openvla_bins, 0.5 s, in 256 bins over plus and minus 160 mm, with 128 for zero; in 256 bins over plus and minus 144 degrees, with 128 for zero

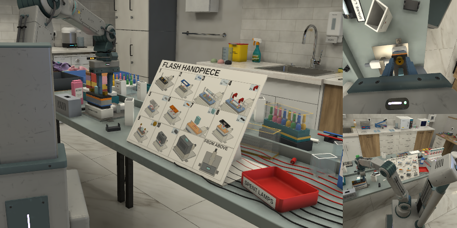R -266 -95 1380, -4 97 25, -77 14 -63, 32. Base. Camera 384, 2 -97 -25

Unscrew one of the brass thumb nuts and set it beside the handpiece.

128 128 128 127 147 133 27 128 128 128
